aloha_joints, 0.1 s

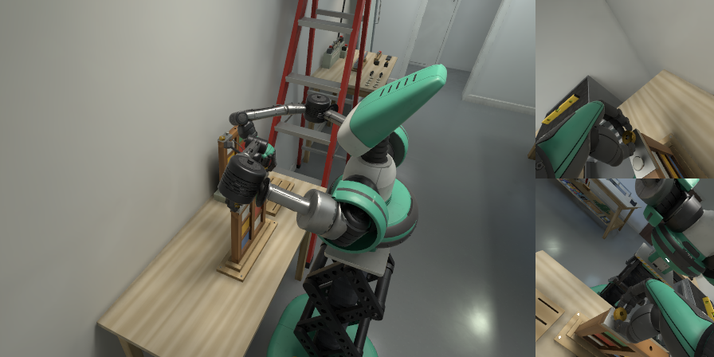R joints 94 28 -89 82 122 -115 -124, 401 -107 356, 0 1 -100, -100 -9 0, 17, tips 15 30 125, 24 64 126, 6 62 125, -10 43 56, -22 42 51. L joints 117 24 -115 108 98 -107 163, 399 124 344, 0 1 -100, -5 -100 -1, 17, tips 15 -28 124, 24 -61 125, 6 -60 125, -10 -43 56, -22 -42 51. Torso joints 365. Base. Camera -33 886 1158, 30 -72 -62, -90 -43 5
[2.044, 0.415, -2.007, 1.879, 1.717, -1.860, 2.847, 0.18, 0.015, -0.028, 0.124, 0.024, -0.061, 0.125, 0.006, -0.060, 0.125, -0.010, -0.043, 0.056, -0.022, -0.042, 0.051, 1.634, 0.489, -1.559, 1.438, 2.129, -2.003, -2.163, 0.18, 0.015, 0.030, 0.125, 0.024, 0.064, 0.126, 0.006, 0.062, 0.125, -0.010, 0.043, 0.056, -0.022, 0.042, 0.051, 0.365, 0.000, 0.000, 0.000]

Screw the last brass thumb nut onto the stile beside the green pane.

[2.040, 0.413, -2.009, 1.879, 1.714, -1.857, 2.848, 0.02, 0.017, -0.050, 0.118, 0.022, -0.050, 0.121, 0.006, -0.051, 0.121, -0.010, -0.043, 0.056, -0.022, -0.042, 0.051, 1.816, 0.395, -1.804, 1.466, 2.118, -2.015, -2.583, 0.03, 0.017, 0.051, 0.118, 0.022, 0.052, 0.122, 0.006, 0.053, 0.121, -0.010, 0.043, 0.055, -0.021, 0.042, 0.051, 0.367, 0.000, 0.000, 0.000]
